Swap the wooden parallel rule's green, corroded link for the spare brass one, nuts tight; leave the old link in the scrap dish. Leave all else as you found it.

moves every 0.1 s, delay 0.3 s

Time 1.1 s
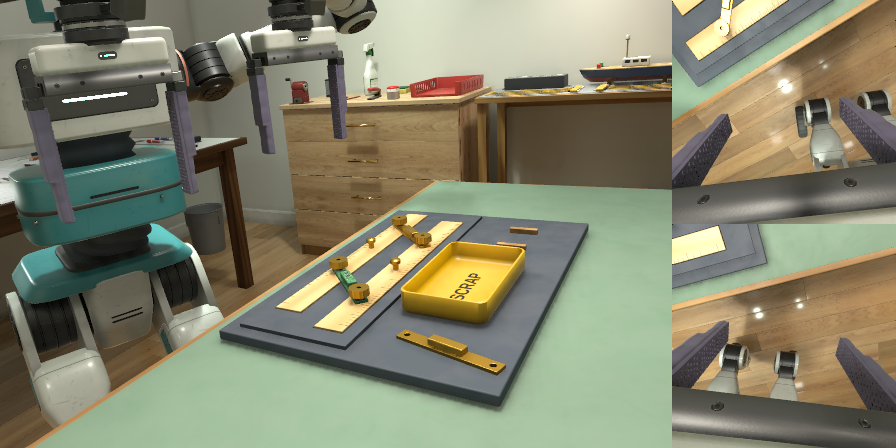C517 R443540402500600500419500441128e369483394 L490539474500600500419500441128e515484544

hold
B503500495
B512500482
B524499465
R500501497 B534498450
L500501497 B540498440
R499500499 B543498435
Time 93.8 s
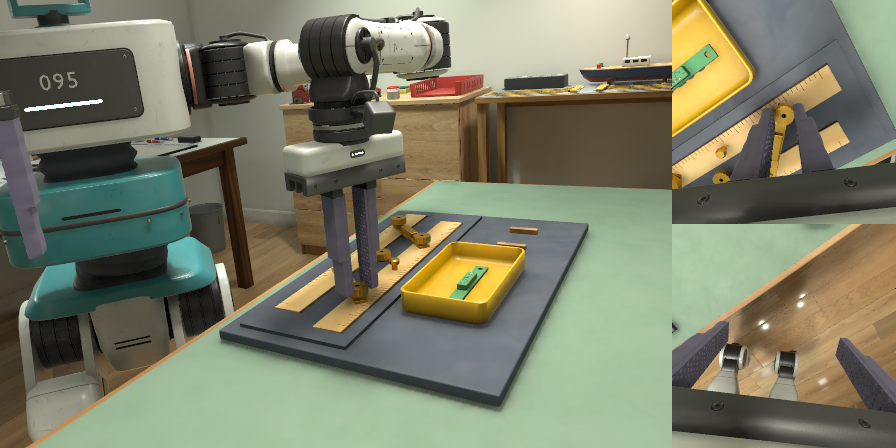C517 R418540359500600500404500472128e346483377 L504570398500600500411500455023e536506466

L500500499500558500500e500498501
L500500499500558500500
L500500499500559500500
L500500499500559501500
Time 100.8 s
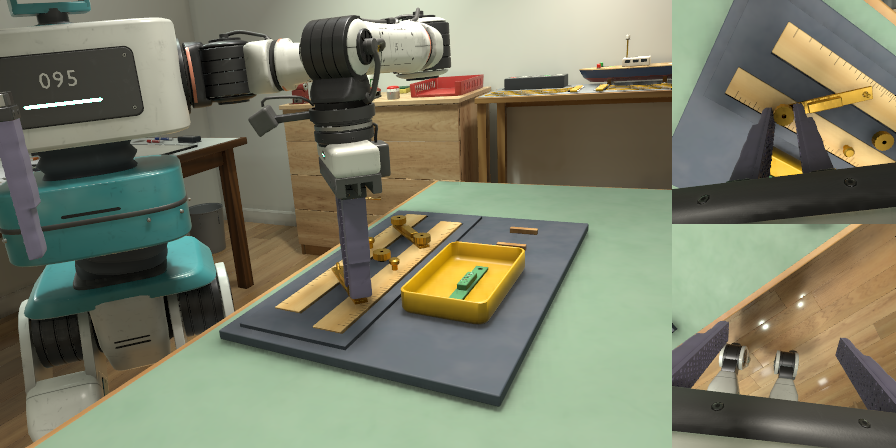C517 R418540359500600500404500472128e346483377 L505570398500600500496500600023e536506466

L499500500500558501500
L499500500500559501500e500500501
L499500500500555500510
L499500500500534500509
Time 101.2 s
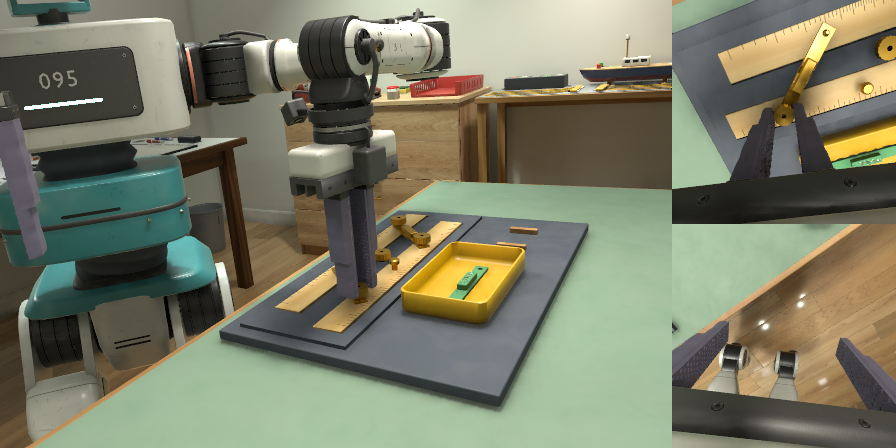C517 R418540359500600500404500472128e346483377 L505570398500600500574500567023e536506466

L500500500500512500500
hold
L500500500500496500500
L500498500500475501500
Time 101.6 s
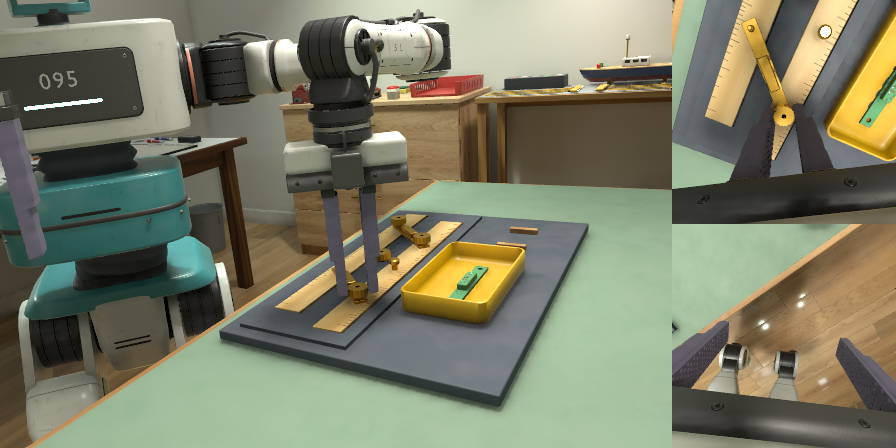C517 R418540359500600500404500472128e346483377 L504570398500600500600500500023e536507466

L500497500500453500500e500497501
L500497500500443500500
L500499500500442500500
L501500500500442500500
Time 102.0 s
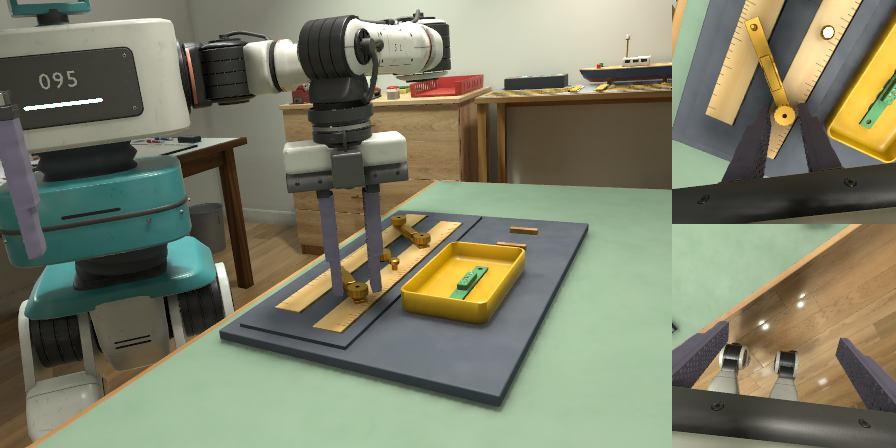C517 R418540359500600500404500472128e346483377 L504570398500600500599500513032e536507466

L500500500500441500500e500497501
L500500500500441500500
L500500500500442500500
L500500500501442500500
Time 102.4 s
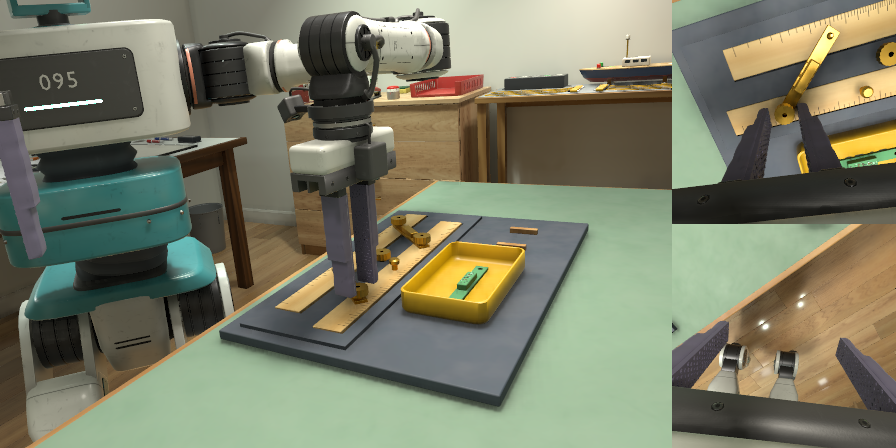C517 R418540359500600500404500472128e346483377 L504569398500600500554500584032e536506466

L500500500500441500500e500499500
L500500500500441500500
L500500500500442500500
L500500500500442500500e500497501
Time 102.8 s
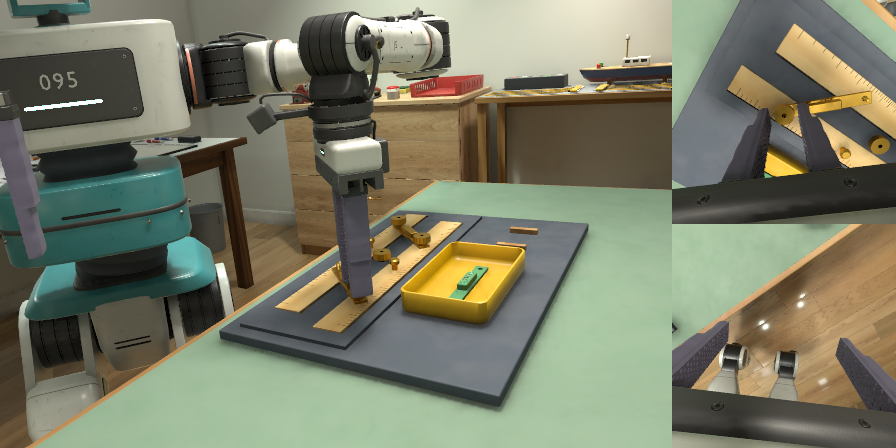C517 R418540359500600500404500472128e346483377 L504569398500600500469500595032e536506466

L500500500500442500500
L500500500500441501500
L500500500500441501500
L500500500500442500500e500499500
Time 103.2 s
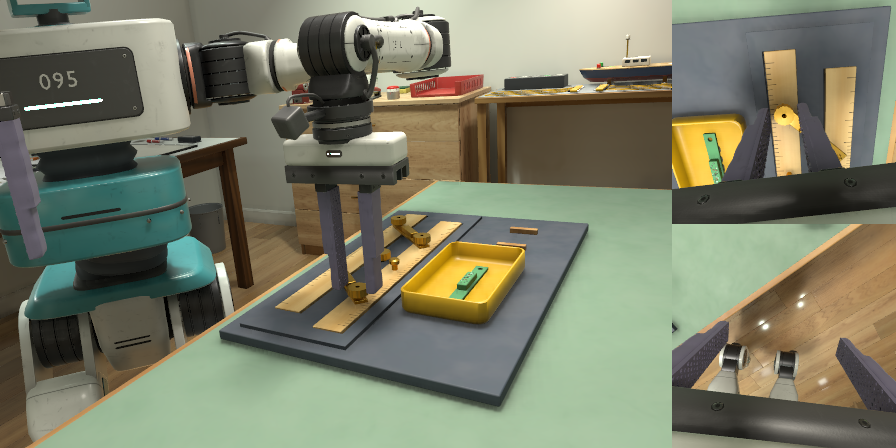C517 R418540359500600500404500472128e346483377 L504570398500600500407500536032e536505466

L500500500500442500500
L500500500500441500500
L500500500500441501500e500498501
L500500500500442501500
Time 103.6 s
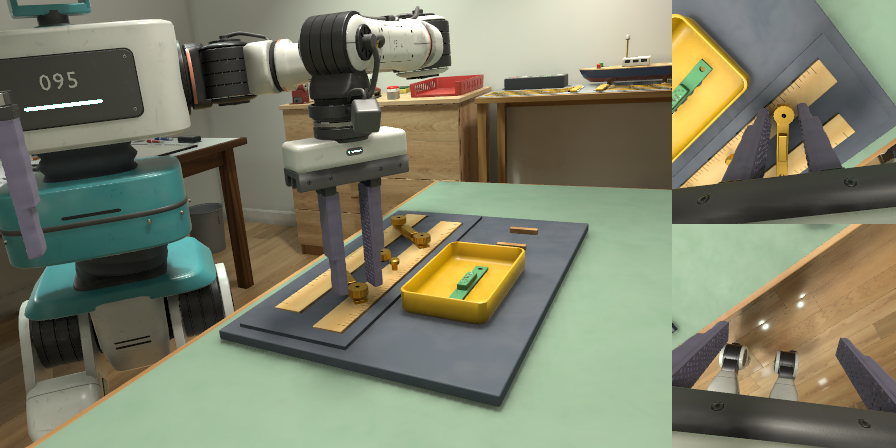C517 R418540359500600500404500472128e346483377 L504569398500600500413500451032e536505466

L500500500500442500500
L500502500501442500500
L499503500500446500468e500500500
L500503500500466500500
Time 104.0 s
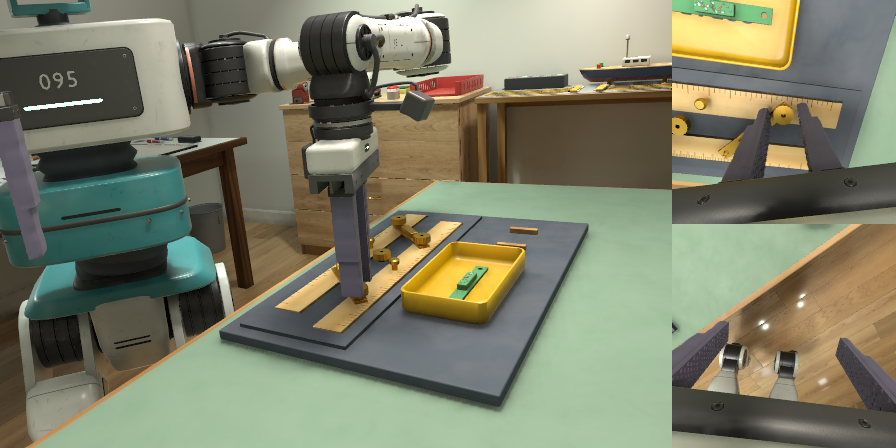C517 R418540359500600500404500472128e346483377 L504569398500600500483499401032e536505467

L500501500500488500500
L500500500500498500500
L500500500
hold
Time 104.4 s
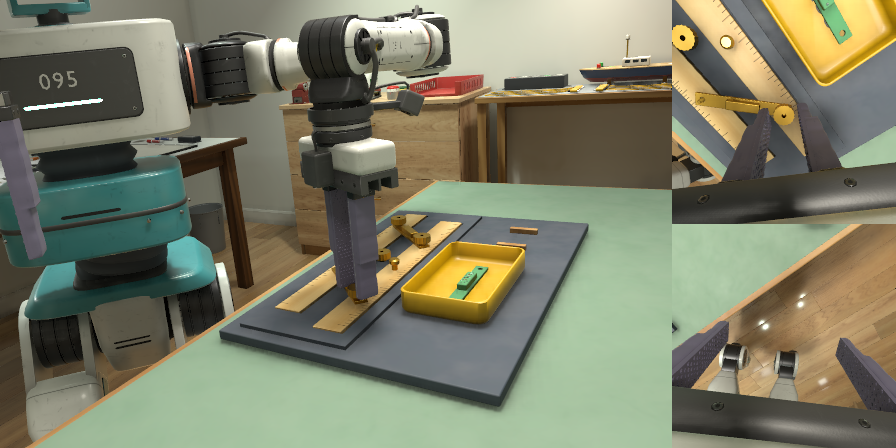C517 R418540359500600500404500472128e346483377 L504570398500600500553500415032e536505466

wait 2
L500500500500525500500
L500500500500549500500
L500500500500557500500e500497501
L500500500500558500500
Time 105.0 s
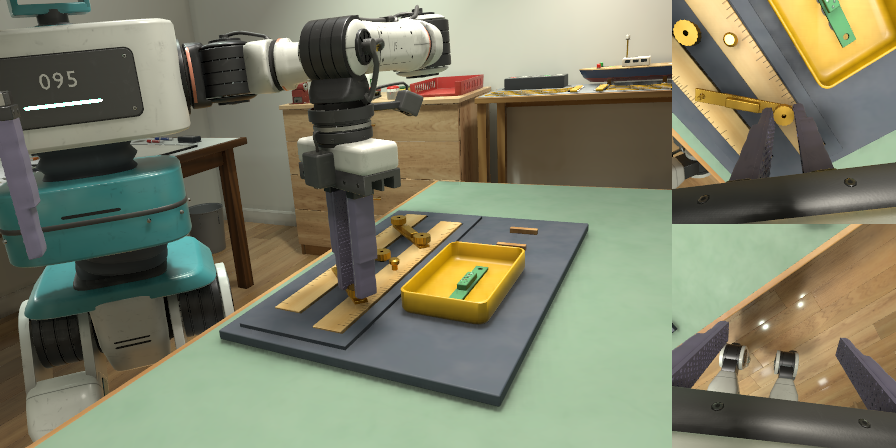C517 R418540359500600500404500472128e346483377 L504570398500600500555500416023e536505466

L500500500500559500500
L500500500500559500500
L500500499500559500500
L500500499500558500500e500499500
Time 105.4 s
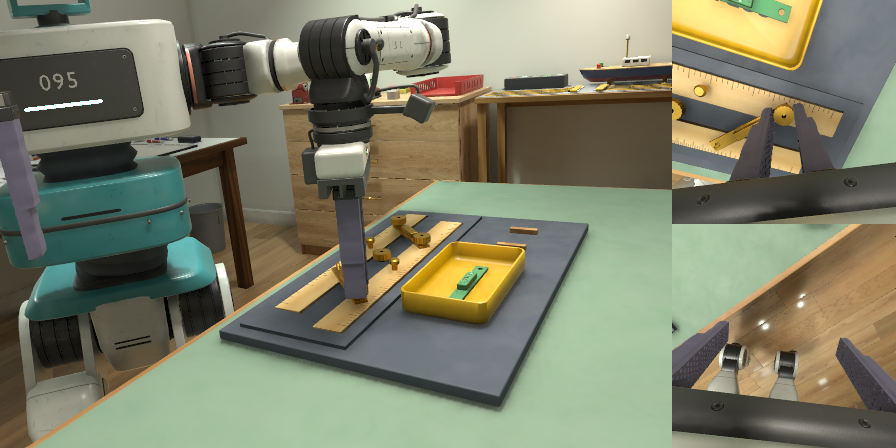C517 R418540359500600500404500472128e346483377 L504570398500600500478500402023e536505466

L500500499499558500500
L500500499499559500500
L500500499500559500500
L500500499500558500500e500499500
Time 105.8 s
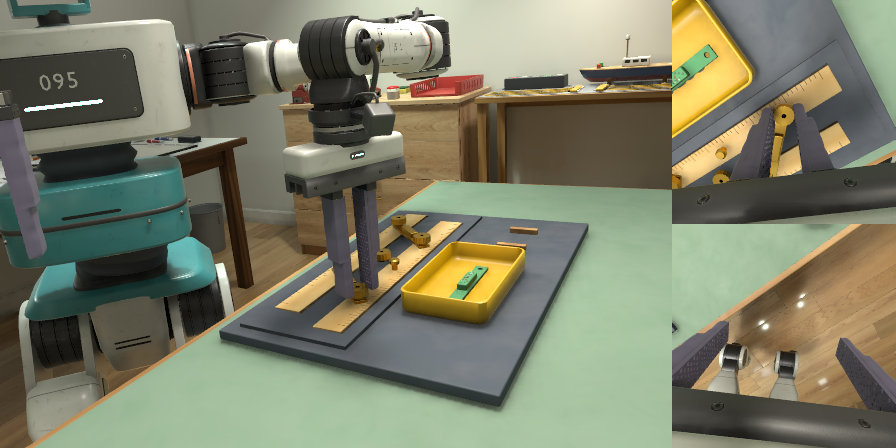C517 R418540359500600500404500472128e346483377 L504570398500600500411500455023e536505466

L499500499500558500500
L499500499500559500500
L499500499500559501500e500499501
L499500499500559501500
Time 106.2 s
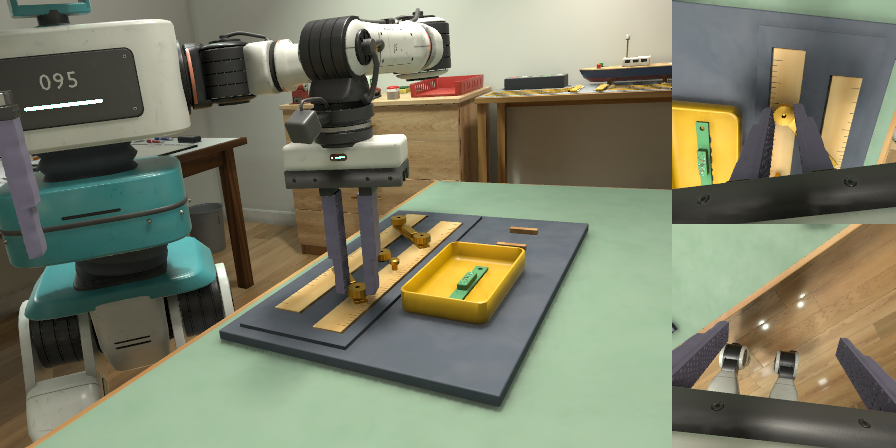C517 R418540359500600500404500472128e346483377 L505571398500600500409500541023e536506466

L499500499499558501500
L499500500499558500500
L499500500500559500500e500499500
L499500500500559500500
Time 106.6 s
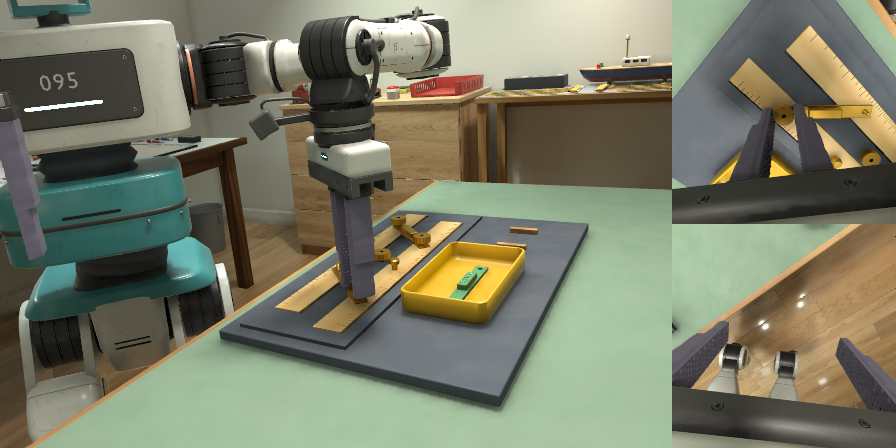C517 R418540359500600500404500472128e346483377 L505571398500600500474500597023e536506466

L499500500500559501500
L499501500500559500500
L499501500500558500500e500499501
L499501500500554500510
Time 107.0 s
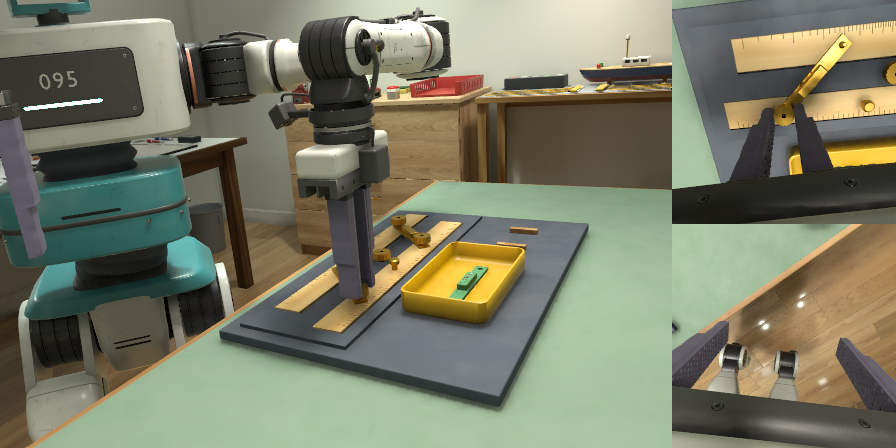C517 R418540359500600500404500472128e346483377 L505571398500600500558500581023e536506466

L499501500500534500508
L499500500500512501500
L500500500
L501500500500496500500
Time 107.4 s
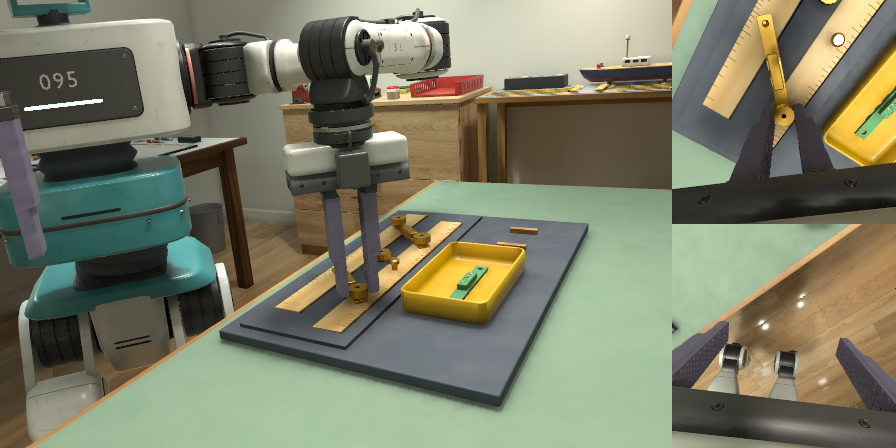C517 R418540359500600500404500472128e346483377 L504571398500600500600500509023e536506466

L500498500500475500500
L500496500500453500500
L500497501501444500500e500497500
L500500501501442500500
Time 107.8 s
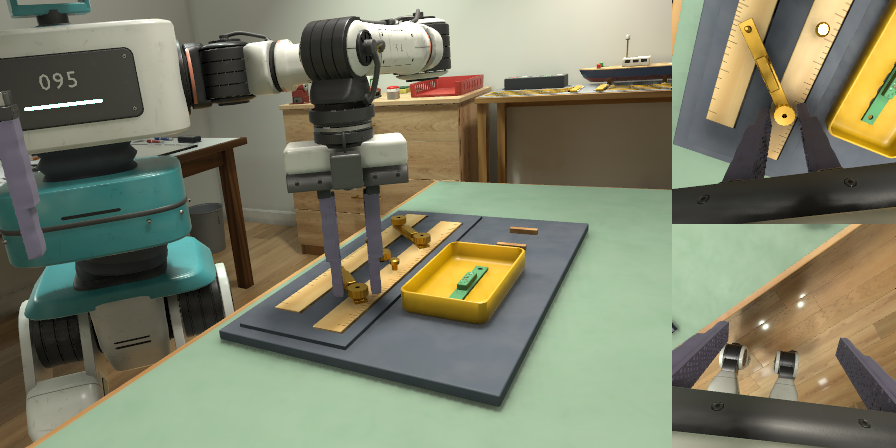C517 R418540359500600500404500472128e346483377 L504571398500600500600500500031e536506466

L500500500500441500500
L500500500500441500500e500499501
L501500500500442500500
L500500500500442500500
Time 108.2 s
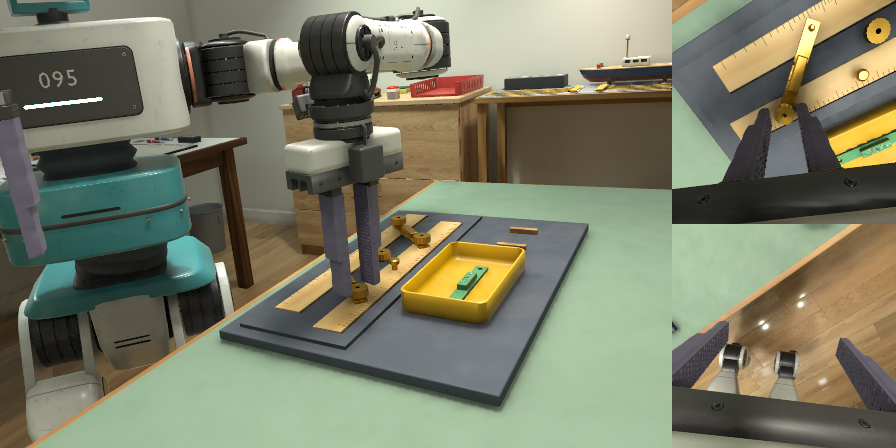C517 R418540359500600500404500472128e346483377 L504570398500600500571500571031e536506466

L500500500500441500500e499498498
L500500500501441500500
L500500500500442500500
L500500500500442500500
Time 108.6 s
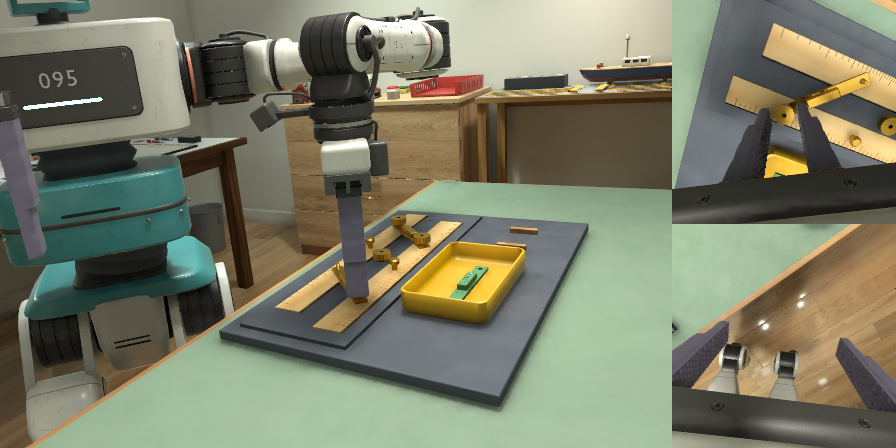C517 R418540359500600500404500472128e346483377 L504570398500600499490501600031e536506467

L500500500500442500500e500497501
L500500500500442500500
L500499500500441501500
L500500500500441501500
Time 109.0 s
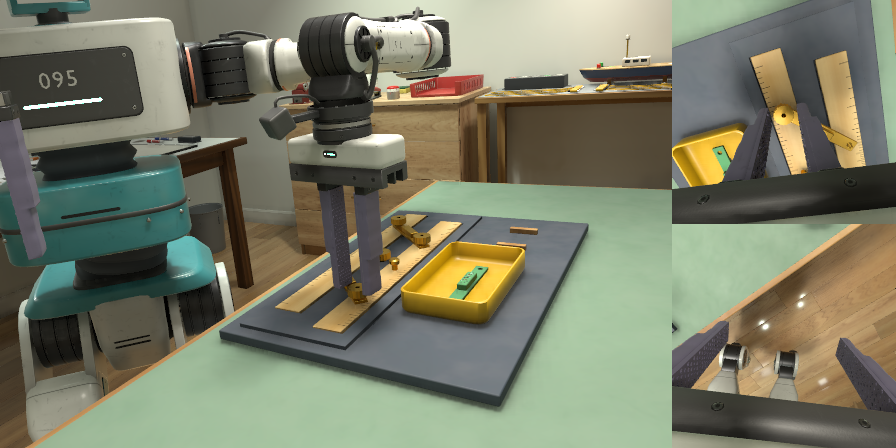C517 R418540359500600500404500472128e346483377 L504570398500600500417500556031e536506467

L500500500500442500500e500499500
L500500500501442500500
L500500499500441500500
L500501500500441500500e500497501
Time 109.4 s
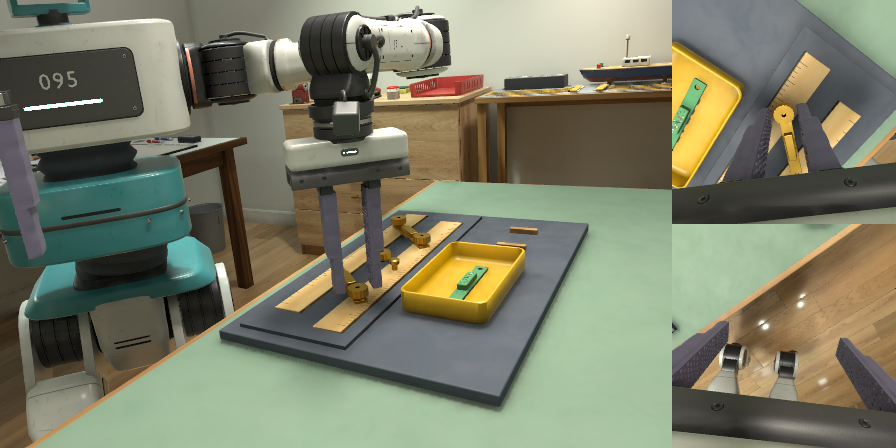C517 R418540359500600500404500472128e346483377 L504570398500600499404499471031e536505467

L500500500500442500500
L500500500500442500500
L500502500500442501500
L500503500500446500468
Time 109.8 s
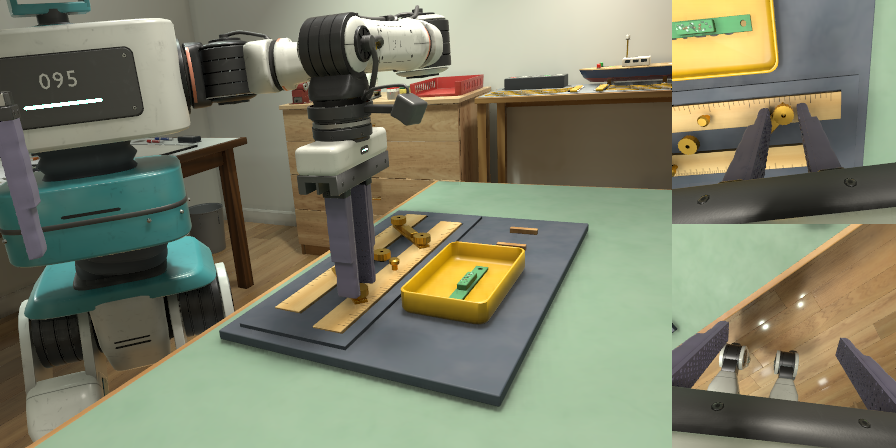C517 R418540359500600500404500472128e346483377 L504570398500600500462500407031e536505466

L500502500500466500500
L499501500500488500500
hold
hold
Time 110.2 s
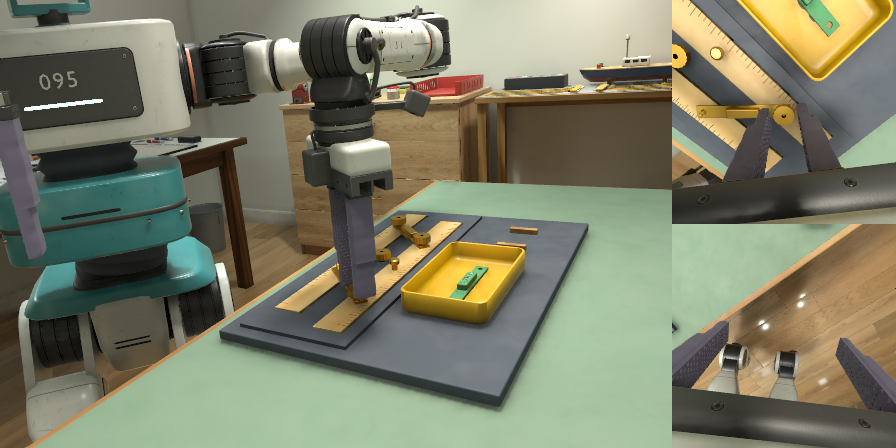C517 R418540359500600500404500472128e346483377 L504570398500600500545500411031e536505466

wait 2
L500501500500524500500e500496501
L500501500500548500500
L500501500500557500500
L500501500500558500500
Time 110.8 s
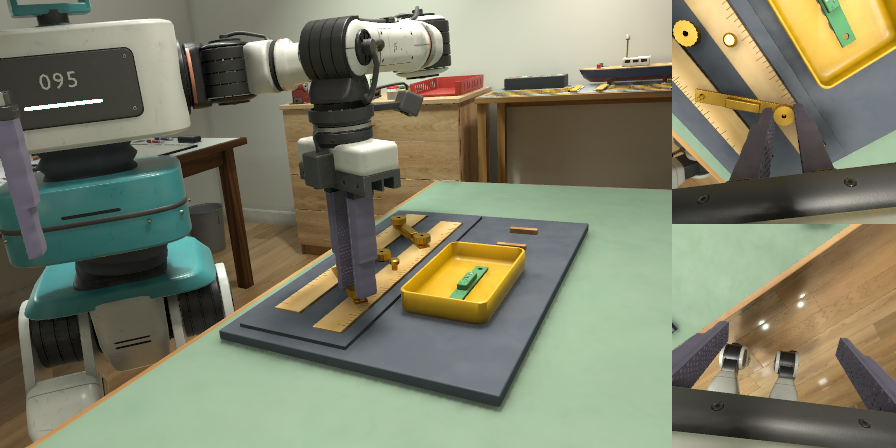C517 R418540359500600500404500472128e346483377 L504571398500600500554500416023e536505466

L500501500500558500500
L500501500500557500500e500500500
L500501500500557500500
L500501499500558500500
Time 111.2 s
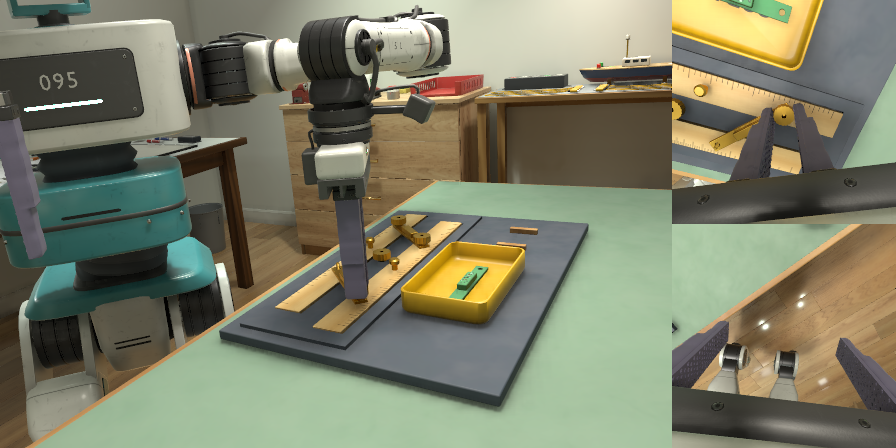C517 R418540359500600500404500472128e346483377 L504571398500600500478500402023e536505466

L500501499500558500500e500498501
L500501499500558500500
L500501499500558500500
L500501499500558501500
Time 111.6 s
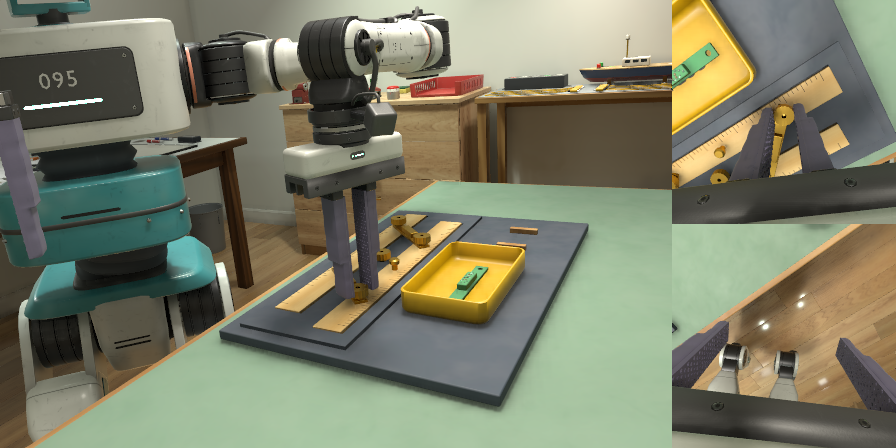C517 R418540359500600500404500472128e346483377 L504571398500600500412500453023e536506466

L500501499500558500500
L499501499499558500500e500498501
L499501499499557500500
L499501499500557500500
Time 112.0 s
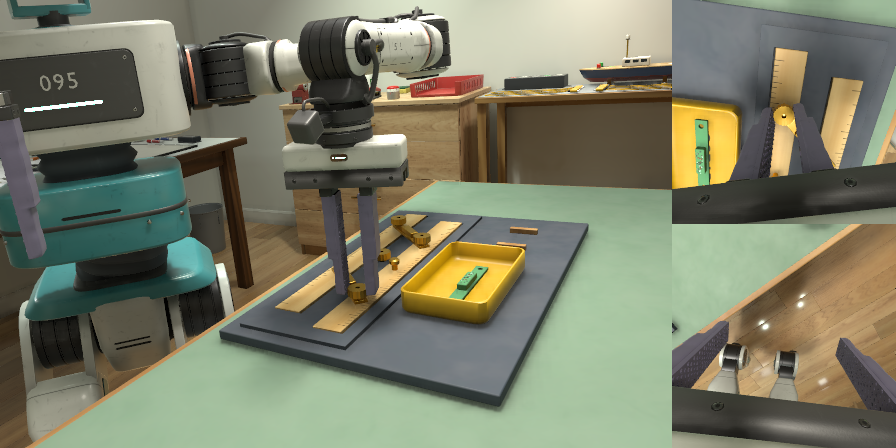C517 R418540359500600500404500472128e346483377 L505571398500600500408500538023e536506466

L499501500500558500500
L499501500500558501500
L499501500500558501500e500499501
L499501500500557500500
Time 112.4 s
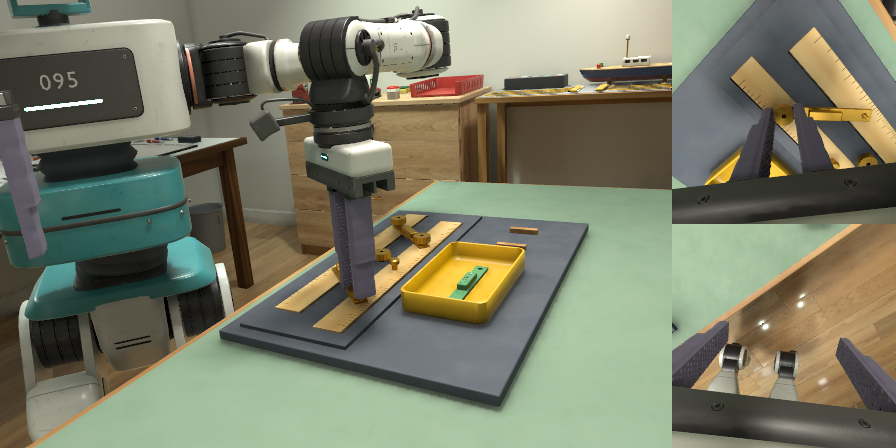C517 R418540359500600500404500472128e346483377 L505571398500600500469500595023e536506466

L500501500500551500500
L500501499500544500500
L500501499500537500500
L500501500500530500500
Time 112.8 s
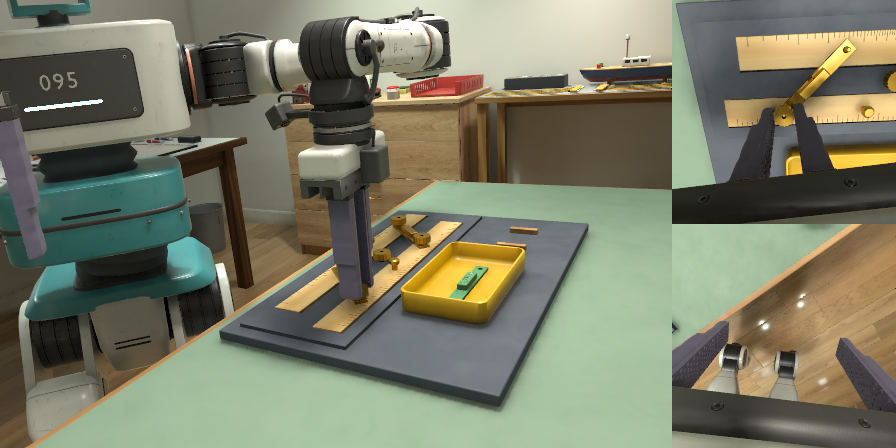C517 R418540359500600500404500472128e346483377 L504571398500600500553500585023e536506466

L500501500500518501500e500498501
hold
L500501500500502500500
hold
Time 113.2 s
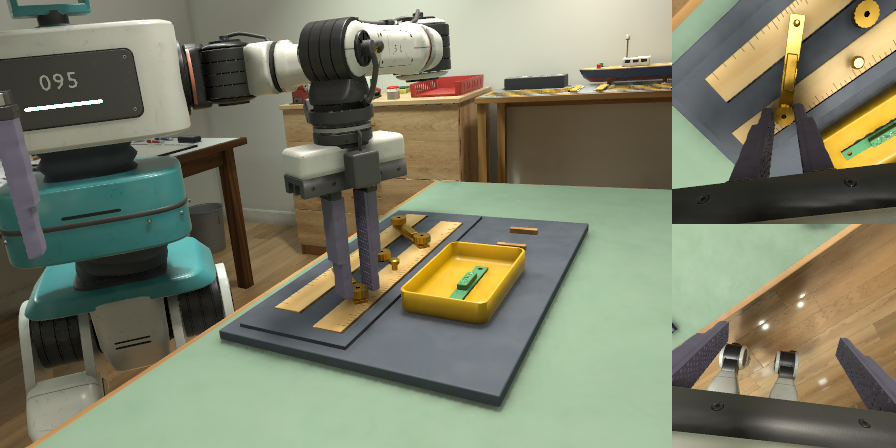C517 R418540359500600500404500472128e346483377 L504571398500600500589500545024e536507466

L500501500499500500510
L500501500500500500508
L500501500500500500500
hold
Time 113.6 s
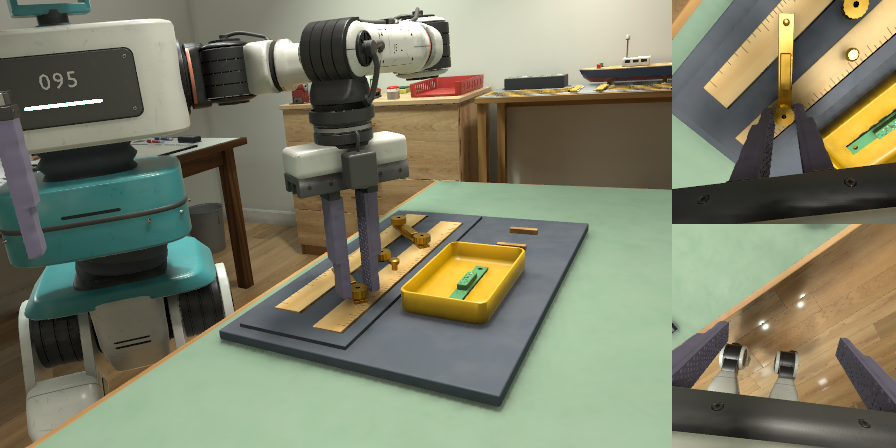C517 R418540359500600500404500472128e346483377 L504571398500600500592500539024e536506466

L500498500
L500492500
L500487500500496500500
L501488505500477500500
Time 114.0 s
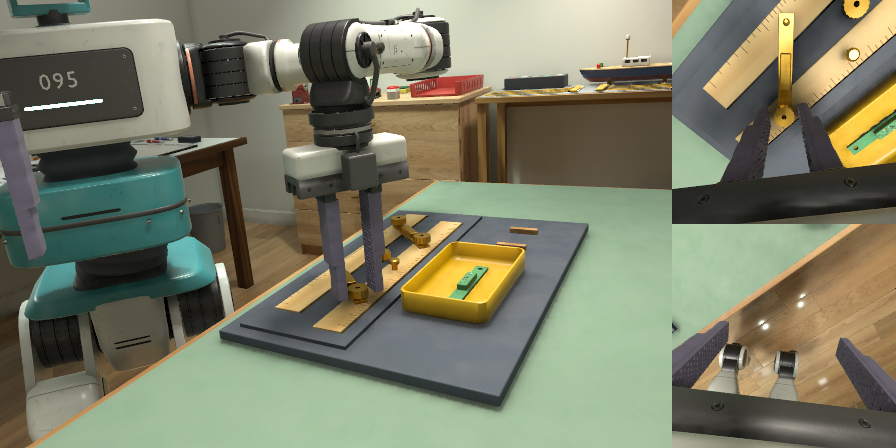C517 R418540359500600500404500472128e346483377 L504571398500600500592500539031e536506466

L503492511500458500500
L505494518500448500503
L506495523500446500500e503498523
L507497524500446501500e502496525
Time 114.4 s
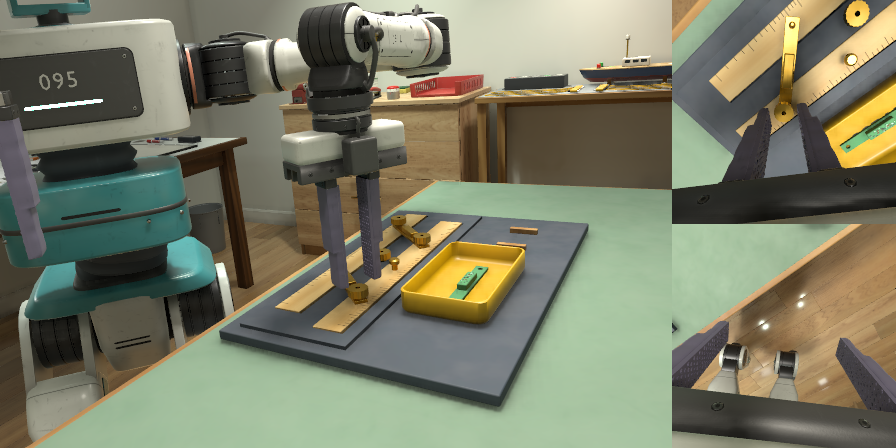C517 R418540359500600500404500472128e346483377 L505567399500600500585500552032e536505467

L507497524501446501500
L507498524501447500500
L506500524501447500500
L506501524500446500500
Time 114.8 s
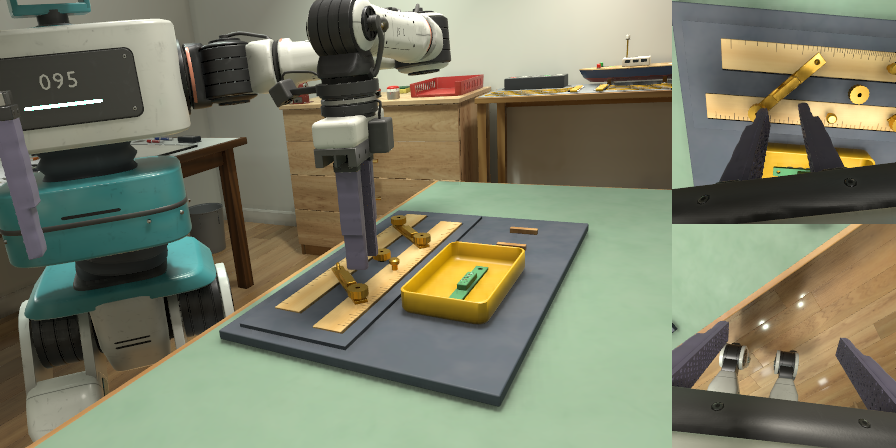C517 R418540359500600500404500472128e346483377 L507565408500600499522501597035e538504477

L507502524500446500500
L507503524501446501500
L506504523501447501500
L505505519501447500500
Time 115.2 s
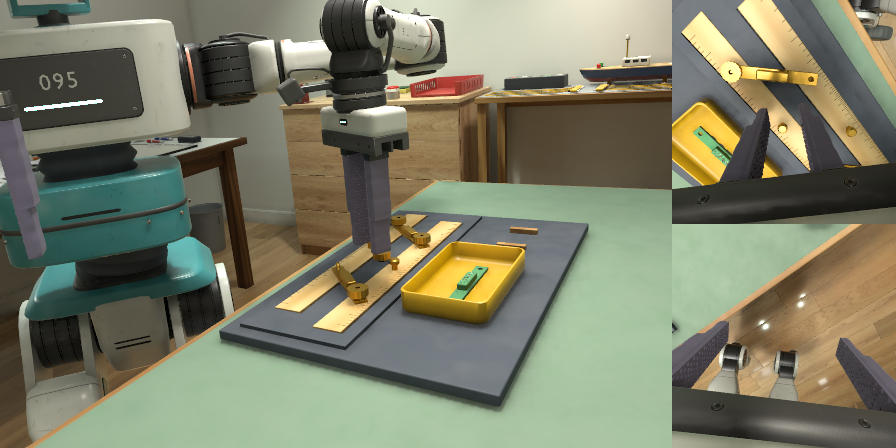C517 R418540359500600500404500472128e346483377 L511564418500600499445501583035e539506488

L504505514501450500500
L502504507500469500500
L501502502500489500500
L500500500
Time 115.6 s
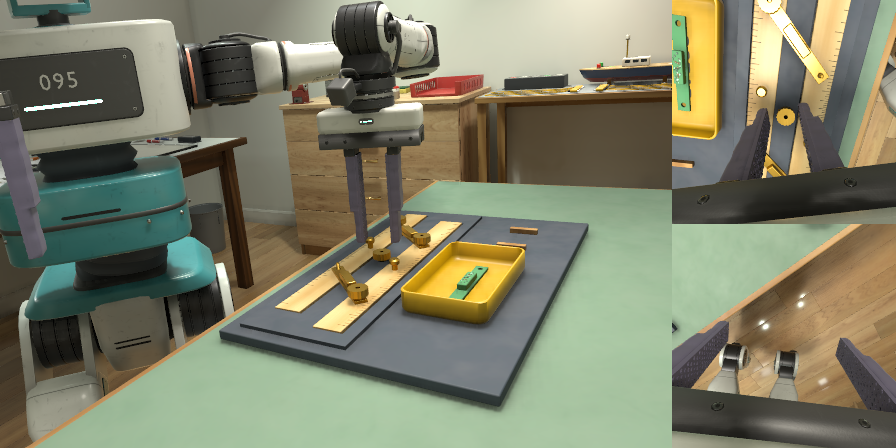C517 R418540359500600500404500472128e346483377 L514566428500600500401500517035e537507499

hold
L500501500
L499505500
L499511501
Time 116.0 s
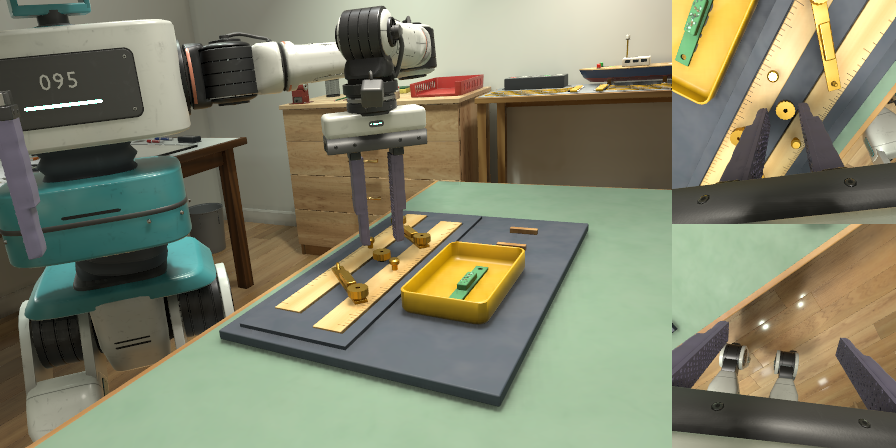C517 R418540359500600500404500472128e346483377 L514567430500600500401500489035e537507502

L499513501
L500512500
L500507500
L500502500
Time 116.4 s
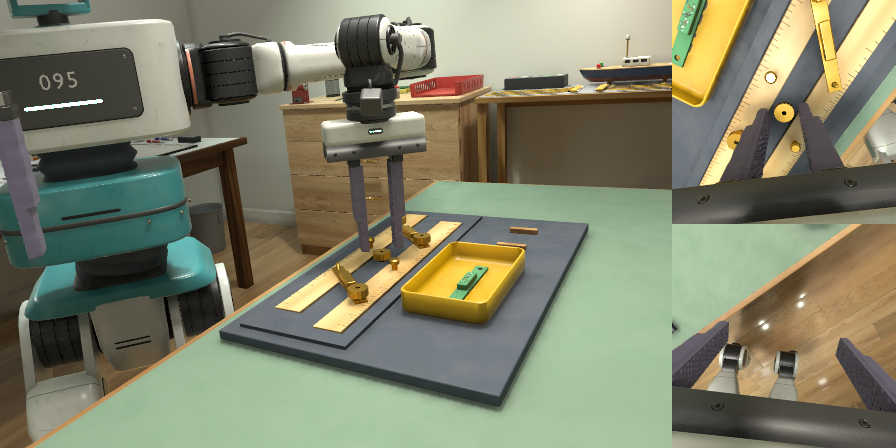C517 R418540359500600500404500472128e346483377 L514570430500600500401500489035e537508502

hold
L500500500500500500465
hold
hold
hold
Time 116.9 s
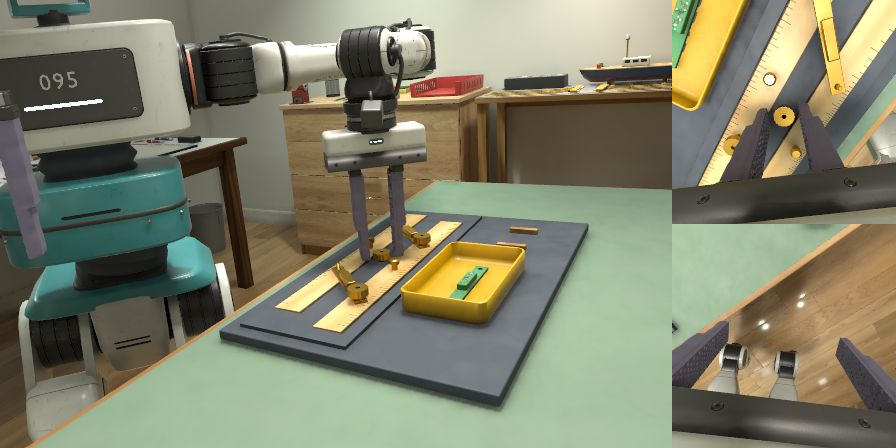C517 R418540359500600500404500472128e346483377 L514573430500600500401500489035e537508502

hold
hold
L500489500
L500479499500497500500
L497481498500479500500
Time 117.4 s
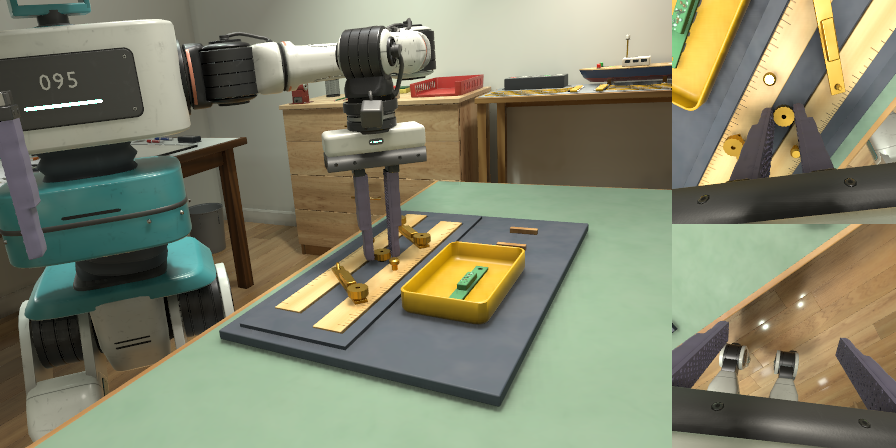C517 R418540359500600500404500472128e346483377 L514573430500600500401500489024e537508502

L493489496501460500500
L490494494500451500500
L487495493500449500500
Re499500500 L486496492500450501500e502495487
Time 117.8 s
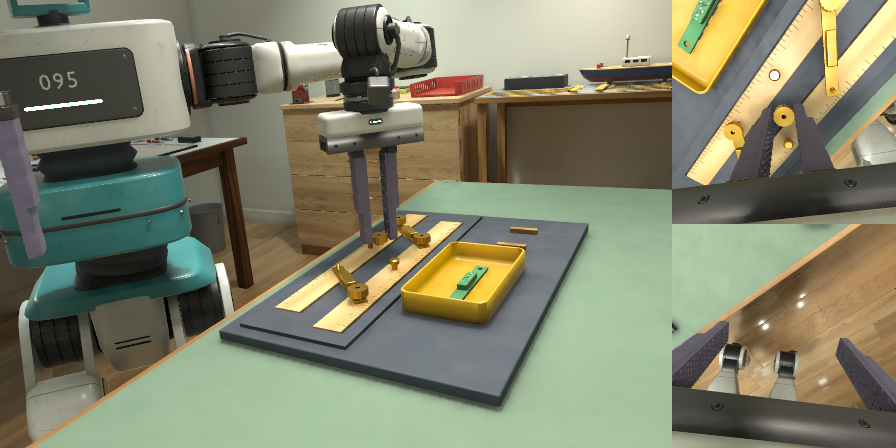C517 R418540359500600500404500472128e346483377 L513566430500600500405500468024e537507501

L486497492500450501500
L486498492500449500500
L486501493500449500500
L488502493500449500500
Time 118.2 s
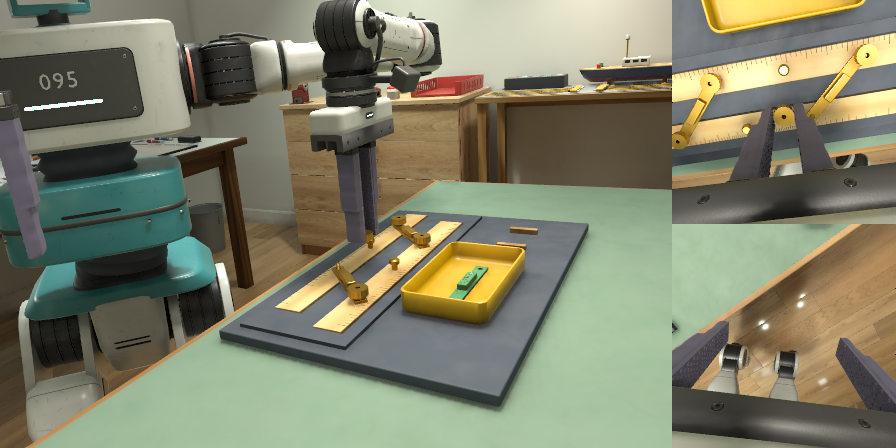C517 R418540359500600500404500472128e346483377 L508564426500600500453500412024e538506495

L491503495500453501500
L496502497499471500500
L499501499499490500500
L500500500
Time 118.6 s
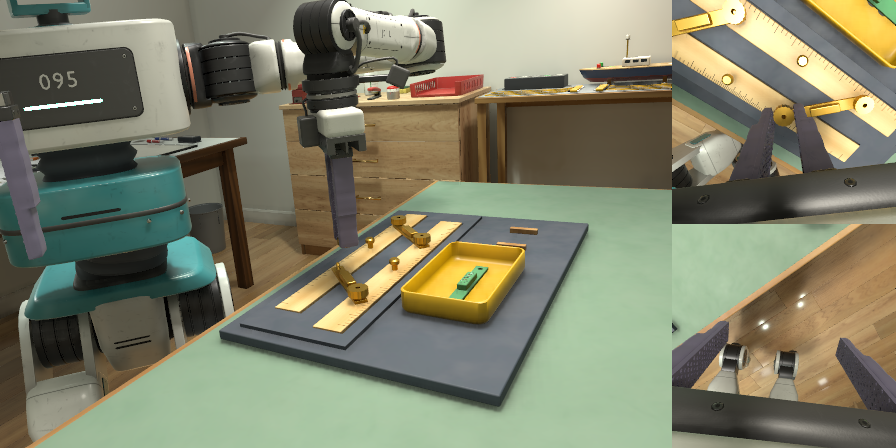C517 R418540359500600500404500472128e346483377 L502564424500600500527500404024e539505489

hold
L500500500
L495504498500499500500
L492509496
L494509497
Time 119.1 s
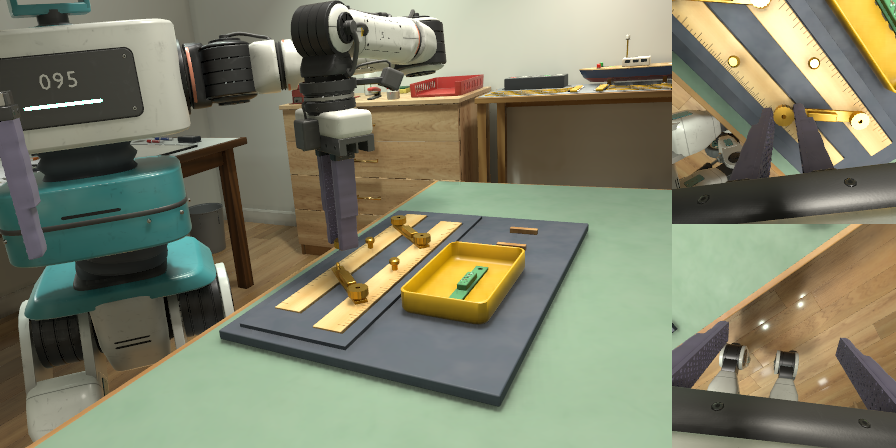C517 R418540359500600500404500472128e346483377 L501565423500600500543500410024e539506489

L498506499
L499505500
L500505500
L500505500
